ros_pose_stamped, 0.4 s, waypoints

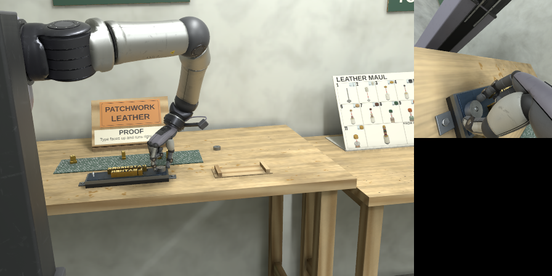R 366 -323 36, -3 6 -100, -52 85 7, 17, tips 14 19 104, 14 60 106, 6 37 53, -9 37 47. Base. Camera -750 -312 435, 95 -12 -28, -14 -99 -3
pose: {position: {x: 0.3661, y: -0.3230, z: 0.0357}, orientation: {x: 0.268, y: -0.963, z: -0.032, w: 0.007}}
gripper: {position: 0.0175}
thumb: {thumb_x: 0.0140, thumb_y: 0.0187, thumb_z: 0.1045}
index: {index_x: 0.0135, index_y: 0.0601, index_z: 0.1061}
middle: {middle_x: 0.0056, middle_y: 0.0374, middle_z: 0.0529}
ring: {ring_x: -0.0088, ring_y: 0.0365, ring_z: 0.0470}
base: {forward: 0.0000, left: 0.0000, turn_left: 0.000}

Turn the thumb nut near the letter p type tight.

pose: {position: {x: 0.3670, y: -0.3223, z: 0.0363}, orientation: {x: 0.698, y: -0.715, z: -0.025, w: 0.024}}
gripper: {position: 0.0172}
thumb: {thumb_x: 0.0138, thumb_y: 0.0179, thumb_z: 0.1045}
index: {index_x: 0.0126, index_y: 0.0606, index_z: 0.1051}
middle: {middle_x: 0.0057, middle_y: 0.0364, middle_z: 0.0618}
ring: {ring_x: -0.0088, ring_y: 0.0343, ring_z: 0.0541}
base: {forward: 0.0001, left: 0.0000, turn_left: 0.000}
